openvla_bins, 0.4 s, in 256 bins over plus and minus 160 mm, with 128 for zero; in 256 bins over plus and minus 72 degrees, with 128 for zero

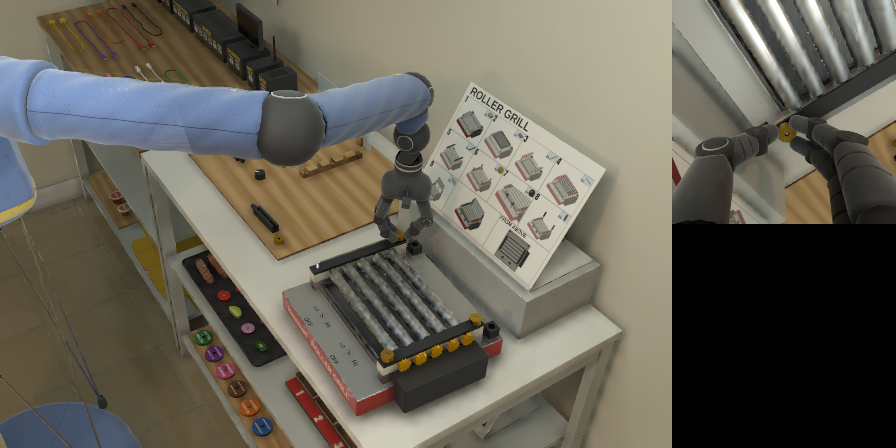R 149 18 1789, -3 77 64, -99 -11 9, 13, tips 0 -18 176, 15 16 177, -15 19 178. Base. Camera 2160, 0 -78 -63

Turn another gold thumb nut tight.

127 129 127 127 185 175 0 128 127 129 128 129 129 128 129 129 128 128 128
